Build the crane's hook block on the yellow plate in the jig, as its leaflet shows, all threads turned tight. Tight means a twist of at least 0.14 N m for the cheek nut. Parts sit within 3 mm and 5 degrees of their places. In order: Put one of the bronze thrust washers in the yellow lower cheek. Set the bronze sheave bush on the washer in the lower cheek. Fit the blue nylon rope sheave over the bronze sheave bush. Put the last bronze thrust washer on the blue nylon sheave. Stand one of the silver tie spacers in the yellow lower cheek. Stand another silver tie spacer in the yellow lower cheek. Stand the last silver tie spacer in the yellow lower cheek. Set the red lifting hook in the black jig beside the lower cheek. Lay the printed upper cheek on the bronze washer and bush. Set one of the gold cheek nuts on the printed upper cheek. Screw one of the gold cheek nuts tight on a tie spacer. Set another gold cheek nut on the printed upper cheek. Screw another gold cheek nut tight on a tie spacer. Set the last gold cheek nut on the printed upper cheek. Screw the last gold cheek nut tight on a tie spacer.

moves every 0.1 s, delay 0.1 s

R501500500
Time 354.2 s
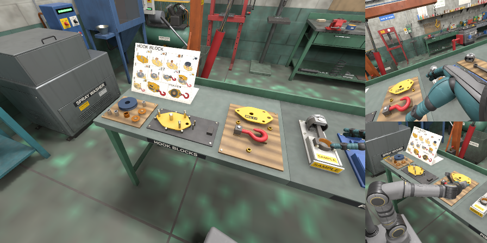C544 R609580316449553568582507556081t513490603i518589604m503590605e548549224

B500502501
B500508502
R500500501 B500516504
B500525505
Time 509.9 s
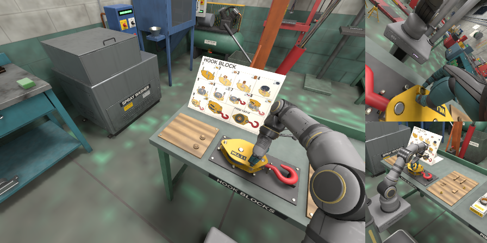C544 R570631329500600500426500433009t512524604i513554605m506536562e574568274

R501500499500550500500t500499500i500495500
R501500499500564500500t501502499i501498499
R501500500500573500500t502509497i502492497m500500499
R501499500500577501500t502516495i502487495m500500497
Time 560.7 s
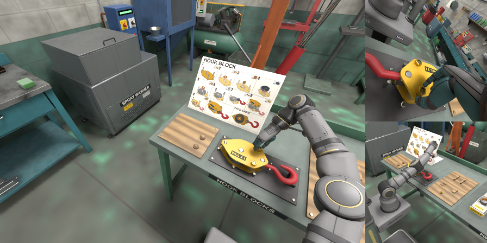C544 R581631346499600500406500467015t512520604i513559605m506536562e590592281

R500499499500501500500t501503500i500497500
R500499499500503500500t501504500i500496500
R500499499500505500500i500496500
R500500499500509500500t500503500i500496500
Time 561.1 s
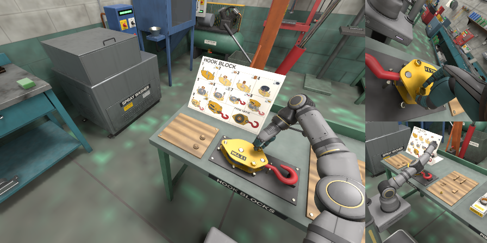C544 R581631346500600500405500469010t513523604i513556605m506536562e591592280

R501500499500520500500t500503500i500496500
R501499500500533500500t500498500i500496500e524486466
R501499500500550500500
R501499499500562500500t501505499i501495498
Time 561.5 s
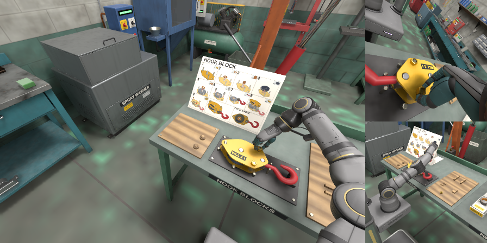C544 R581631346500600500400500499010t513522604i513553606m506536562e597588271

R501499499500571500500t501512497i502489496m500500498
R501500499500575501500t502517495i503484494m500500497
R501500499500577501500
R500500499501577501500m500500497
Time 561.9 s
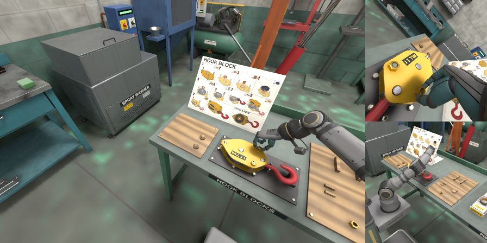C544 R581631346500600499430501572007t512525604i514552605m506536559e597571252

R500501498500576500500
R500502498500574500500m500500497
R501501499500568499500
R501499499501562499500
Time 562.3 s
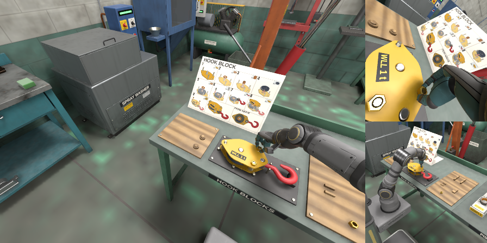C544 R581632346500600498506503600006t511526603i514552605m506536556e573554249

R501498499502559499500t505513496m500500497
R501498499502561499500
R501498500501565499500
R501498500501570498500
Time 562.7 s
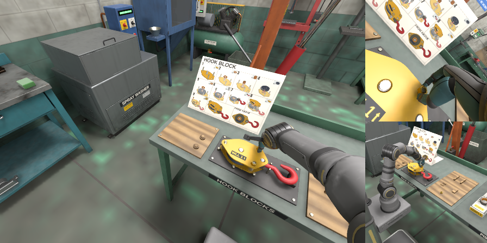C544 R581632345498600499567502574005t513527603i514553605m506536553e560552253

R501498500501574498500t503512497m500501499e501519544
R500498500500576497500
R500498500499576498500
R499498500499576498500
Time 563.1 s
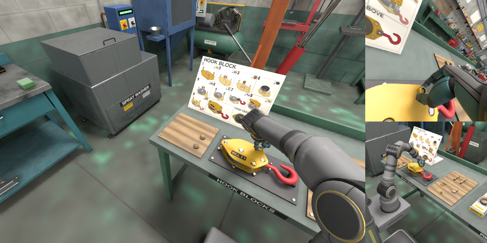C544 R581631346498600501600502501007t513525604i514552605m506537553e561559268

R499499500499575499500
R499499500499567499500
R499499499499555499500
R499498499499536499500
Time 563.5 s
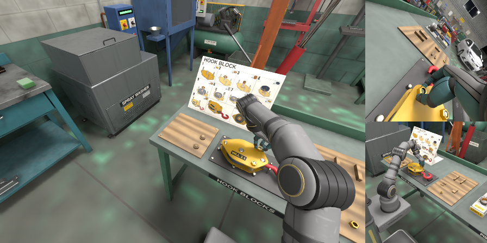C544 R581631345500600501572501431007t513526604i514552605m506537552e561573283

R499498499499519500500
R499498500t502512497i501488496
Rt502507498i500492498m500501500
Rt501505499i500494498
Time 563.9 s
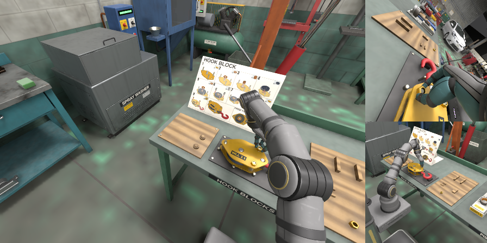C544 R581631345500600500560500420007t514526604i513553605m506538552e561577287

Rt501506498i501491497
Rt500503499i501495499
R500498499500499500500t500501500i500499500m500499500
R500497499500495500500t500499500i500501500
R500496499500490500500t500498500i500501500
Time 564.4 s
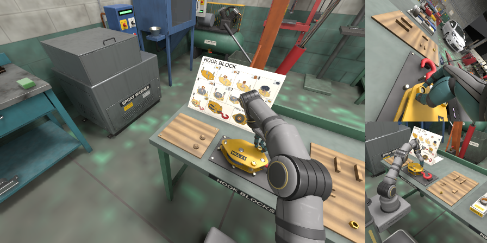C544 R581631345500600500561500421009t514525604i513555606m506537552e561577286

R500496500500482500500t500498500i500502500
R501497500500472500500t500497500i500502500
R501497500501459500500t499496500i500504499m500500503e501468472
R502498499501445500500m500499506
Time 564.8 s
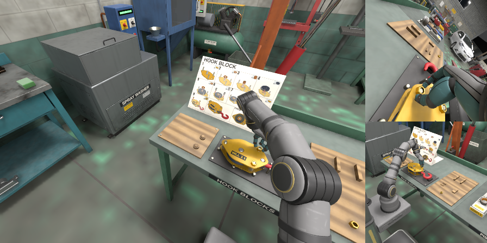C544 R581630345500600500580500440013t514522604i513557605m506537553e560570281

R502498499501434500500i500502500m500498506
R501499499500428500500t499499500m499500506
R500499499500426500500m499501504
R500500499500425500500m500500502
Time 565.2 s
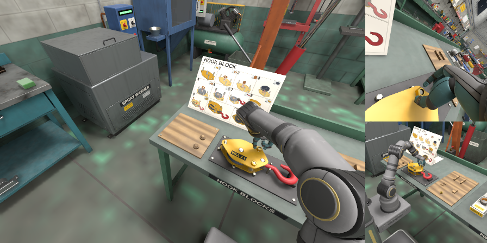C544 R581630346499600500599501513015t513520604i513560605m505536560e560557265

R500500499501428500500m500500502
R500500499501433500500
R500500500501438500500
R501499500501442500500
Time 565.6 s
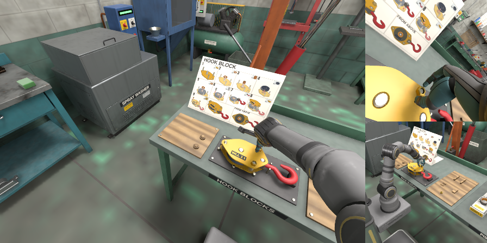C544 R581630345499600499562501579015t513520604i513560606m505536562e560551252

R502499501501445500500
R503499502501445501500e543508491
R502499502501440501500
R502497502502433502500
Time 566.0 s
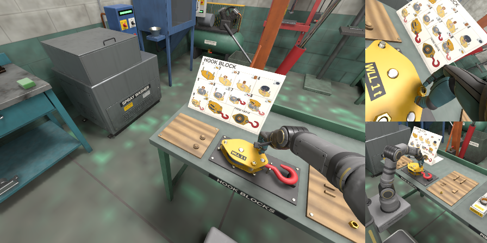C544 R581631345501600497503503600015t513520604i513560606m505536562e571553249

R501494502502428503500
R502494502502426503500
R502496501502425503500
R502500500501425502500
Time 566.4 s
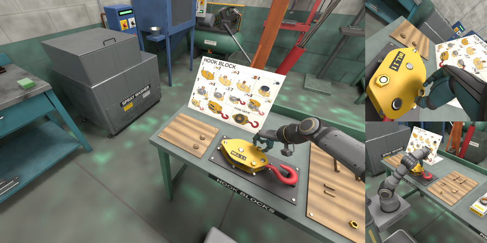C544 R581629346501600500429501571015t513520604i513560606m505536562e594568253

R502502500500425501500
R501504500500427501500
R500505499500436501500
R500506499499448500500
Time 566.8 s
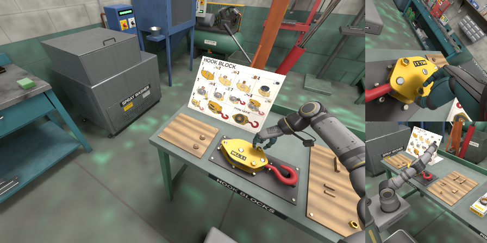C544 R581630346500600501400500497015t513520604i513560606m505536562e596586272

R500504499499467500500
hold
hold
R500499499
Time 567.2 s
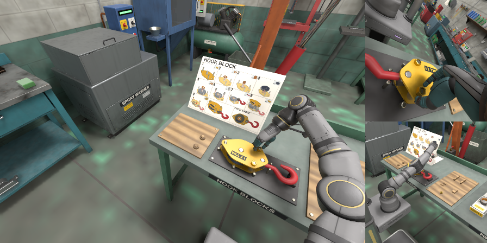C544 R581631346499600500405499469015t513520604i513560606m505536562e590591280

hold
hold
hold
Rt500504500i500494500
R501499500500502500500
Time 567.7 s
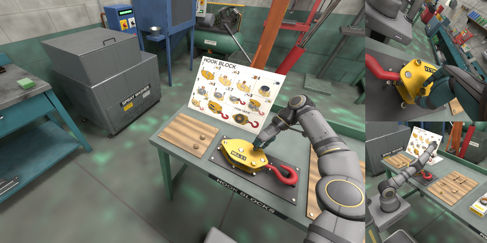C544 R581631346500600500405500469014t513520604i513558606m505536562e590591280

R501500500500505500500t500504500i500494500
R501500500500509500500t500504500i501494500
R501500500500520500500i501494500e516491479
R501499499500533500500t500501500i501496499
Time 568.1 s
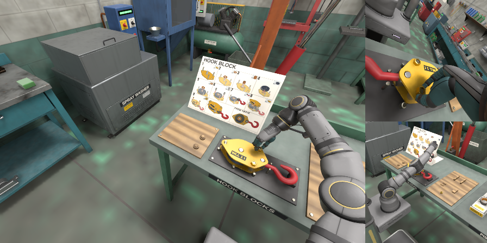C544 R581631346500600500403500478008t513524605i513553606m505536562e592589278

R501499499500549500500t500507498i501490497m500500498
R501499499500562500500t501514496i502485494m500500497
R501499499500571500500t502515495i502483493
R501499499500575500500t502517494i502482493m500500497
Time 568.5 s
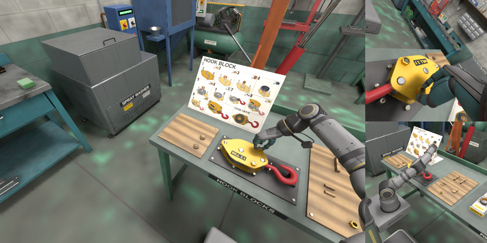C544 R581631346501600499407501538006t512525604i513551605m505536560e599578261

R501499499500576501500i503483494
R501500499501576501500m500500497
R501501499500575500500t503517495
R501502499500572499500
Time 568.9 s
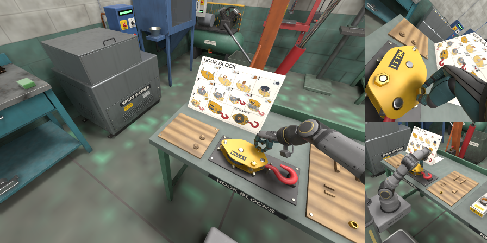C544 R581632346500600499467501594006t511525604i514551606m505537557e585560249

R501500499500567499500t505516495m500500497
R501499499502561500500
R500499499502556500500
R500499499502557500500
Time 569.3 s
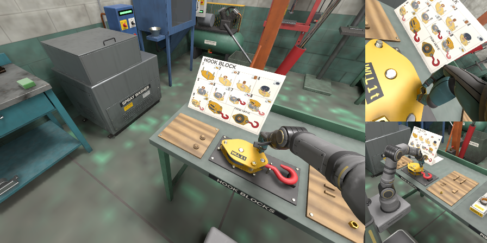C544 R581632346499600499536502593006t511526604i514552606m505537554e563551251

R500499499501561499500m500501499
R500499500500567498500
R500499500500571498500e499517541
R500499500500574498500
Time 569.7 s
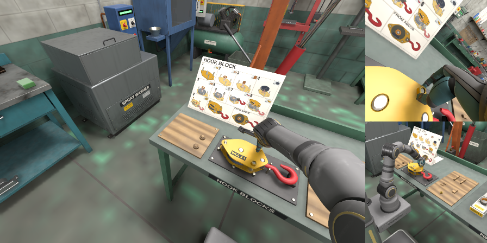C544 R581632346498600500588502547006t512526604i514552606m505537553e559554259

R500499500500576498500
R499499500499577498500
R499499500499576499500
R499499500499569499500
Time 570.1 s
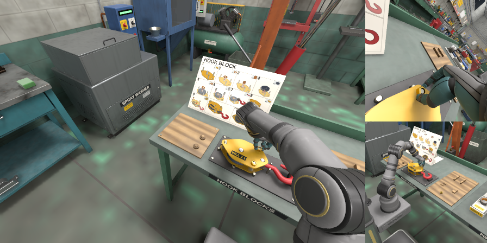C544 R582631345499600501594501465006t512526604i514552606m505538553e559564276

R499499500499559500500t505516495
R499499500499541500500
R499499500499524500500
hold
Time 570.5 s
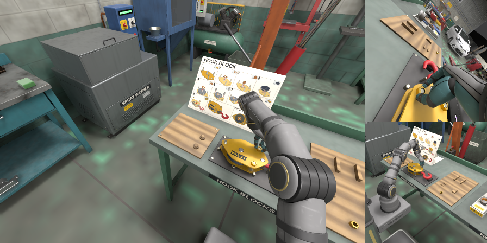C544 R581632345500600500562501422006t513526604i514552606m505538553e560576286

hold
hold
hold
R500498501500499500500t502511497i501487496
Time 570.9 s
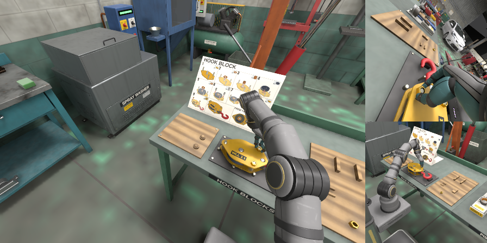C544 R581632345500600500560500420006t514526604i514552606m505538553e560577287

R500497501500497500500t500503499i500496499
R500497501500492500500t500499500i500501500
R500496500500486500500t500498500i501501500
R501496500500475500500t500498500i501501500
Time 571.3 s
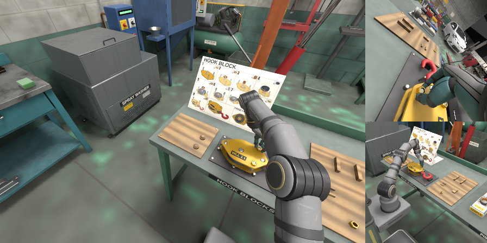C544 R581631345500600500565500424009t514525604i513555606m505537553e559575286

R501496499500465500500t500497500i500501499
R501497500501451500500t500494500i500506499m500500502e500463465
R501498499501439500500t500496500m500500505
R501499499501431500500t499498500
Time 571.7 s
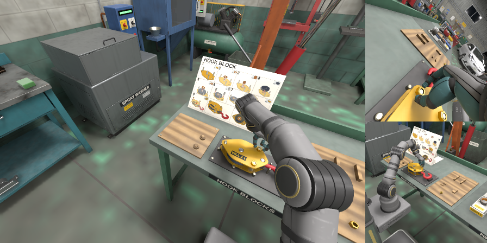C544 R582630346500600500593500463016t514520604i513559606m505537555e559565276

R500499499500428500500i499501500m500500505
R500500499500427500500i499499500m500499504
R500500499500427500500m500499504
R500500499500431500500i500499500
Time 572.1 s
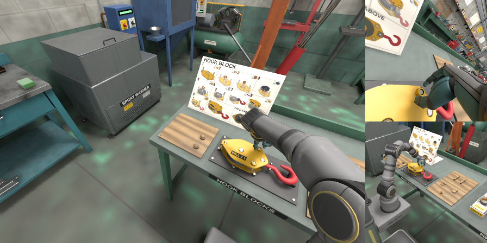C544 R581630346499600500590501543016t513520604i512560606m505536561e559554259

R500500499500435500500
R501500500501441501500
R502499501501445501500e520499484
R503499502502448500500
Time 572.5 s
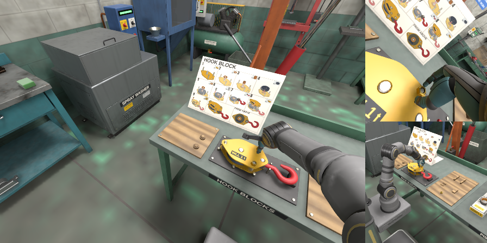C544 R581631345500600498542502591016t513520604i513560606m505536562e561551250

R502499502501444501500
R501498502502438501500
R501496502502431502500
R502494502503428503500
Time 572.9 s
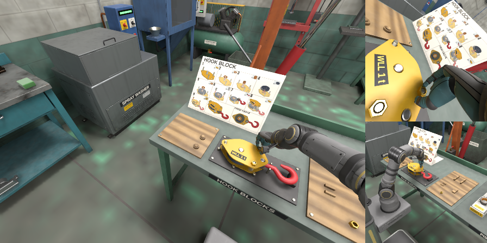C544 R581631345502600498477502597016t513520604i513560606m505536562e579556249

R502495501502426503500
R502498501501426502500
R502501500500426501500
R501503500500427501500
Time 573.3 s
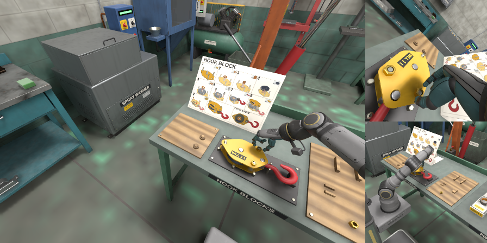C544 R581630346501600500412500548016t513520604i513560606m505536562e596574258

R501505499500433501500
R500506499500443501500
R500505499499460500500
hold
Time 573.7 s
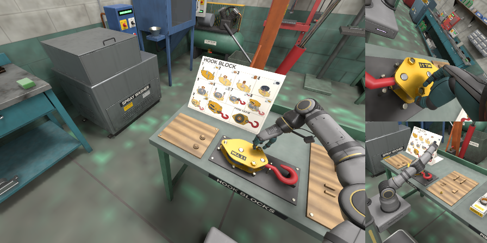C544 R581631346499600501401499483016t513520604i513560606m505536562e593588276

R500500499499491499500
hold
R500499499500499500500
hold
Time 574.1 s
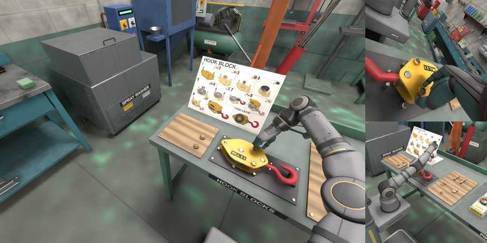C544 R581631346500600500403500475016t513520604i513560606m505536562e591589279

R500500500
Rt500503500i500496500
R501500500500501500500t500504500i500494500
R500500500500503500500t500504500i500494500
R500500500500505500500t500504500i501494500
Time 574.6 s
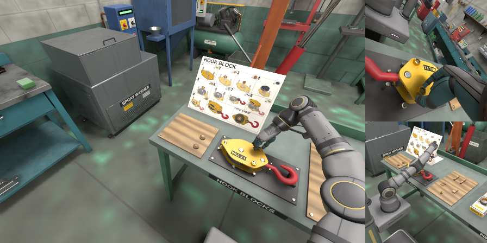C544 R581632346500600500403499476010t513523604i513555606m505536562e591589278

R500500500500510500500t500504500i501494500
R501499500500521500500t499499500
R501499500500534500500t500505499i500493498e519480466
R501499499500550500500t501512496i501488495m500500498
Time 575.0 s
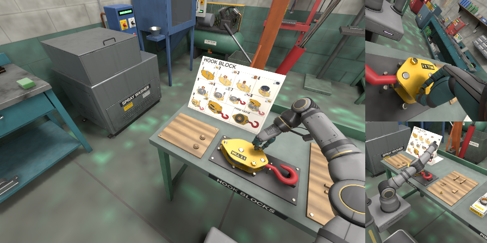C544 R581632346500600500400500495008t512524605i513552606m505536562e595586273

R501499499500562500500t502516495i502484493m500500497
R501499499500571500500
R501499499500574500500t502516495i503483494m500500497
R501500499500575501500i503484494
